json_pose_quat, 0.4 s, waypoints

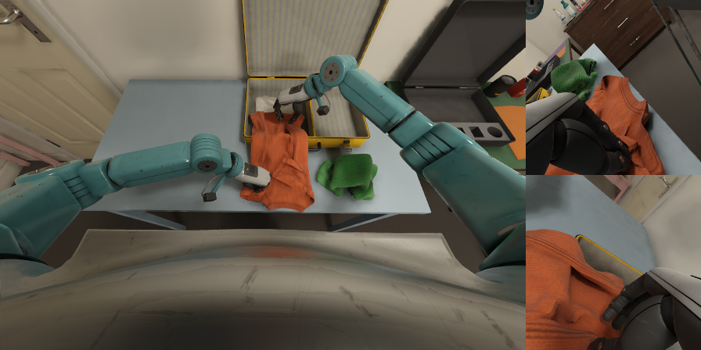R 566 -77 70, 0 0 -100, 37 93 0, 22, tips 15 28 124, 21 65 125, 4 65 125. L 317 20 28, 0 -1 -100, -4 100 -1, 0, tips 14 -38 125, 21 -44 123, 3 -48 126. Base. Head 1 66. Camera 130 1 554, 41 0 -91, 1 -100 0
{"right": {"position": [0.566, -0.077, 0.070], "rotation": [0.002, 0.189, 0.982, -0.001], "gripper": 0.022, "thumb": [0.015, 0.028, 0.124], "index": [0.021, 0.065, 0.125], "middle": [0.004, 0.065, 0.125]}, "left": {"position": [0.317, 0.020, 0.028], "rotation": [0.002, -0.020, 1.000, -0.003], "gripper": 0.000, "thumb": [0.014, -0.038, 0.125], "index": [0.021, -0.044, 0.123], "middle": [0.003, -0.048, 0.126]}, "base": [0.000, 0.000, 0.000], "head": [0.011, 1.151]}

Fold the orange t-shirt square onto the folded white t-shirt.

{"right": {"position": [0.566, -0.086, 0.097], "rotation": [0.003, 0.207, 0.978, -0.001]}, "left": {"position": [0.318, 0.014, 0.050], "rotation": [0.003, -0.033, 0.999, -0.002], "thumb": [0.016, -0.054, 0.120], "index": [0.021, -0.041, 0.122], "middle": [0.005, -0.042, 0.123]}}
